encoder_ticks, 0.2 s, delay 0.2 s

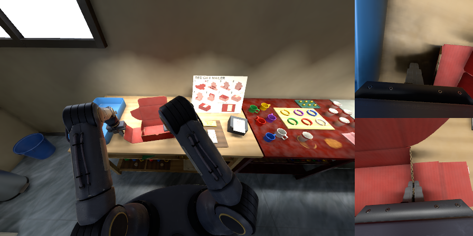R joints -43 66 -36 97 4 3 22, 573 -48 28, 51 -2 -86, 1 -100 3, 3. L joints -2 59 -29 70 12 51 -20, 578 308 20, -1 -7 -100, 1 -100 7, 0. Torso joints 511. Base. Head -9 49. Camera 51 -10 742, 65 -10 -75, -15 -99 0
1555,2804,1640,3151,2090,2085,2301,3,2029,2723,1716,2845,2185,2629,1820,0,511,0,0,2048,1950,2602

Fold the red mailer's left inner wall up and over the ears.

1538,2824,1623,3144,2097,2094,2311,0,1947,2727,1676,2879,2186,2608,1874,34,511,0,0,2048,1950,2602
